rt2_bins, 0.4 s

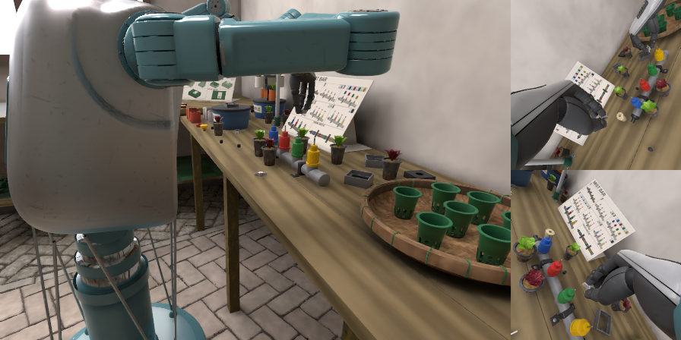R 532 -99 951, 0 1 -100, 97 23 0, 4, tips 15 35 125, 24 54 126, 7 55 125. L 564 204 1053, 0 -1 -100, -77 64 0, 4, tips 15 -36 125, 24 -53 125, 6 -58 125. Base. Camera -82 -721 1078, 56 76 -34, 81 -59 1

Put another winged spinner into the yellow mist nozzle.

0 120 93 118 128 128 104 255 128 128 128 128 128 128 128 128 128 128 128 128 128 128 128 255 128 128 128 128 128 128 128 128 128 128 128 128
